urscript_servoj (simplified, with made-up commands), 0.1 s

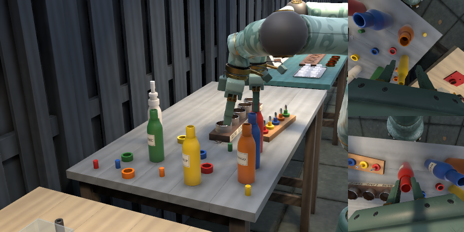R joints 99 3 -107 89 -110 87 -141, 412 45 169, 0 0 -100, -34 94 0, 27. L joints 114 63 -118 125 106 -89 109, 411 295 212, 19 6 -98, -36 93 -1, 54. Torso joints 418. Base. Camera -9 1301 593, 48 -81 -32, -87 -50 -5
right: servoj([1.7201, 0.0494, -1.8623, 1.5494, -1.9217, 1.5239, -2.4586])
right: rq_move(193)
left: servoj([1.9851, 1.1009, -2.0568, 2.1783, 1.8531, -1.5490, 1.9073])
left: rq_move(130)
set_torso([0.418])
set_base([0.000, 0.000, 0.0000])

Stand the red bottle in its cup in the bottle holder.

right: servoj([1.7623, 0.0710, -1.8434, 1.5654, -1.8949, 1.5541, -2.4676])
right: rq_move(255)
left: servoj([1.9895, 1.0874, -2.0572, 2.1853, 1.8588, -1.5533, 1.9361])
